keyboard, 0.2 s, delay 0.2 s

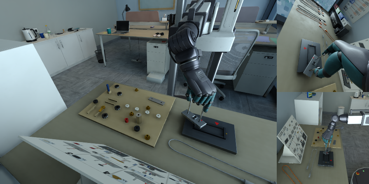R 204 322 349, -2 100 2, 53 3 -85, 33, tips 15 8 123, 15 80 123, 7 33 70, -8 29 65, -16 31 57. Base. Camera 443, -3 59 81, 100 6 0

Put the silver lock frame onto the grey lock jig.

> d16 f3 s11 q10 x15
